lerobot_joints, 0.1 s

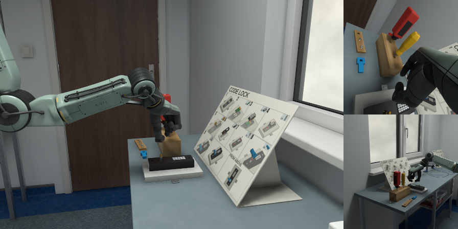R joints 17 5 101 32 -75 -52, 598 -32 99, 14 1 -99, 82 56 12, 9, tips 22 36 129, 24 75 130, 8 52 89, -13 48 80. Torso joints 720. Base. Camera 193 -800 398, 47 85 -24, 87 -49 -1
{"j1.pos": 16.8, "j2.pos": 5.5, "j3.pos": 100.8, "j4.pos": 31.7, "j5.pos": -75.2, "j6.pos": -52.0, "grip.pos": 8, "thumb_x.pos": 22.4, "thumb_y.pos": 35.6, "thumb_z.pos": 128.9, "index_x.pos": 23.8, "index_y.pos": 74.6, "index_z.pos": 130.4, "middle_x.pos": 8.3, "middle_y.pos": 52.5, "middle_z.pos": 89.4, "ring_x.pos": -13.2, "ring_y.pos": 48.5, "ring_z.pos": 79.6, "t1.pos": 719.9, "forward.pos": 0.0, "left.pos": 0.0, "turn_left.pos": 0.0}

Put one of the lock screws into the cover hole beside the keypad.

{"j1.pos": 11.8, "j2.pos": -1.4, "j3.pos": 107.3, "j4.pos": 23.9, "j5.pos": -63.8, "j6.pos": -36.7, "grip.pos": 6, "thumb_x.pos": 22.4, "thumb_y.pos": 34.6, "thumb_z.pos": 127.8, "index_x.pos": 24.0, "index_y.pos": 72.1, "index_z.pos": 129.5, "middle_x.pos": 8.2, "middle_y.pos": 52.5, "middle_z.pos": 88.7, "ring_x.pos": -13.2, "ring_y.pos": 48.6, "ring_z.pos": 78.9, "t1.pos": 719.9, "forward.pos": 0.0, "left.pos": 0.0, "turn_left.pos": 0.0}
